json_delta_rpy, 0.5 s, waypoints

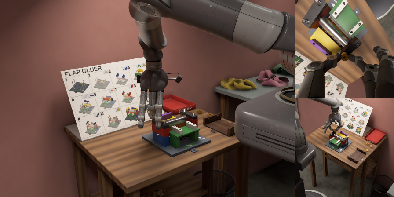R 589 30 122, 0 0 -100, -59 81 0, 18, tips 0 -22 175, 30 94 176, 0 19 178, -30 105 172. Base. Camera -238 735 547, 74 -60 -32, -64 -77 -4

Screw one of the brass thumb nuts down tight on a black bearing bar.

{"arm": {"position": {"x": 0.0, "y": -0.6, "z": 0.7}, "rotation": {"roll": 0.1, "pitch": -0.1, "yaw": 8.6}, "grip": 0.16, "thumb": {"thumb_x": 0.0, "thumb_y": -3.3, "thumb_z": 0.4}, "middle": {"middle_x": 0.0, "middle_y": 3.3, "middle_z": 0.4}, "ring": {"ring_x": 0.0, "ring_y": -1.3, "ring_z": 0.7}}, "base": {"forward": 0.0, "left": 0.0, "turn_left": -0.1}}
